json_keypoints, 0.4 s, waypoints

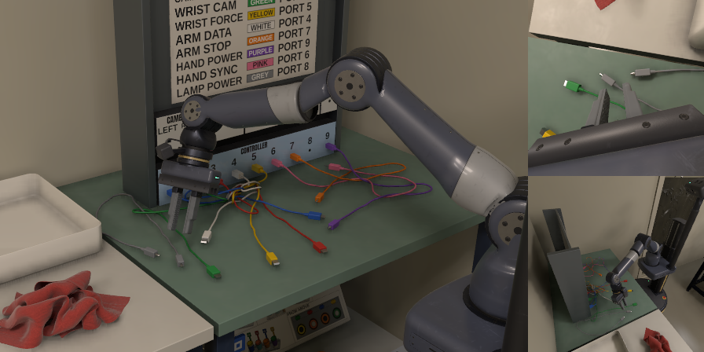R 581 354 65, -21 40 -89, 89 46 0, 24. Base. Camera -599 1120 795, 71 -58 -40, -63 -78 2
{"arm": {"points": [605.9, 306.5, 172.1, 561.5, 344.3, 65.0, 600.3, 364.5, 64.9]}, "base": [0.0, 0.0, 0.000]}

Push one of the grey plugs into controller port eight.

{"arm": {"points": [616.1, 322.4, 159.7, 558.8, 339.5, 53.4, 586.1, 373.6, 53.2]}}
